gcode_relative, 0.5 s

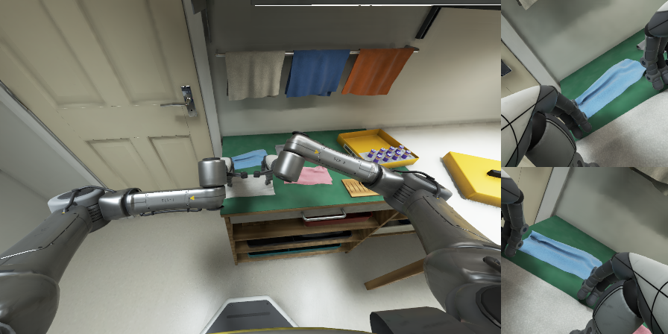R 598 -100 31, 13 10 -99, 99 -1 13, 42, tips 14 21 135, 25 79 136, 6 80 135, -11 80 132. L 596 47 31, 13 -10 -99, -99 -2 -13, 42, tips 14 -21 134, 25 -80 135, 7 -80 135, -12 -80 132. Base. Head -4 45. Camera 136 -5 563, 70 -4 -71, -6 -100 0

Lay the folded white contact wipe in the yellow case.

T1 G91 G1 X20.1 Y0.4 Z-1.6 A0.2 B3.8 C0.0 S42.3
T2 G91 G1 X20.3 Y0.2 Z-1.5 A-0.2 B3.9 C0.0 S42.0
